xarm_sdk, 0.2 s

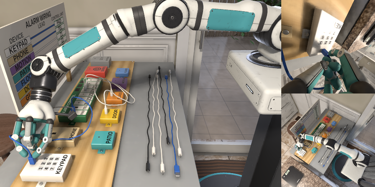R 800 268 916, 6 67 -74, 54 60 59, 21, tips 0 32 88, 14 -4 147, -3 -9 127, -9 12 146, 17 4 104. Base. Camera 462 738 1377, 4 -87 -49, -100 -4 -1
arm.set_servo_cartesian([799.5, 268.5, 916.3, 141.8, -18.9, 152.4])
arm.set_gripper_position(114)
arm.move_thumb(0.0, 31.7, 88.3)
arm.move_index(14.0, -4.4, 146.6)
arm.move_middle(-3.3, -8.6, 126.6)
arm.move_ring(-9.1, 11.9, 146.1)
arm.move_little(17.4, 4.4, 104.5)
base.move(0.0, 0.0, 0.0)

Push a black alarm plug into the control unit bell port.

arm.set_servo_cartesian([793.2, 255.4, 929.1, 142.6, -20.5, 150.4])
arm.set_gripper_position(139)
arm.move_thumb(0.0, 27.8, 100.1)
arm.move_index(13.6, -4.2, 146.5)
arm.move_middle(-12.0, -16.4, 112.1)
arm.move_ring(-9.7, 11.7, 145.9)
arm.move_little(20.3, 6.6, 94.2)
base.move(0.0, -0.2, 0.0)
